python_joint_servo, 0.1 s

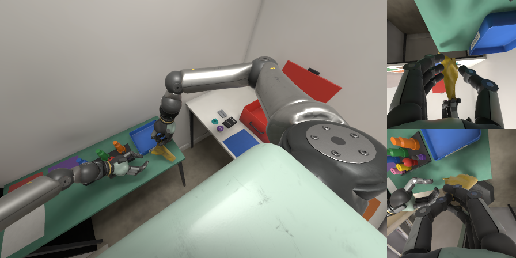R joints 75 44 -86 113 -67 -10 -101, 486 -98 229, 9 33 -94, -25 -90 -35, 0, tips 0 -7 145, 23 -6 143, 0 8 149, -23 -6 144. L joints 66 43 -106 95 -20 12 -51, 492 27 129, 6 -76 -65, 99 -5 14, 29, tips 0 24 144, 23 -22 147, 0 -23 146, -23 -23 146. Torso joints 871. Base. Camera 116 -40 807, 48 -32 -82, -55 -83 0
right.servo_j([1.308, 0.773, -1.506, 1.964, -1.173, -0.168, -1.762])
right.gripper.move(0.000)
right.move_thumb(0.000, -0.007, 0.145)
right.move_index(0.023, -0.006, 0.143)
right.move_middle(0.000, 0.008, 0.149)
right.move_ring(-0.023, -0.006, 0.144)
left.servo_j([1.147, 0.750, -1.842, 1.662, -0.352, 0.203, -0.885])
left.gripper.move(0.029)
left.move_thumb(0.000, 0.024, 0.144)
left.move_index(0.023, -0.022, 0.147)
left.move_middle(0.000, -0.023, 0.146)
left.move_ring(-0.023, -0.023, 0.146)
torso.move(0.871)
base.move(0.000, 0.000, 0.000)

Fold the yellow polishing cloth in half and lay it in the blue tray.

right.move_thumb(0.000, 0.005, 0.139)
right.move_middle(0.000, -0.007, 0.143)
left.servo_j([1.188, 0.664, -1.843, 1.517, -0.425, 0.411, -0.902])
left.gripper.move(0.030)
left.move_thumb(0.000, 0.025, 0.145)
left.move_index(0.023, -0.023, 0.147)
left.move_middle(0.000, -0.023, 0.147)
left.move_ring(-0.023, -0.024, 0.146)
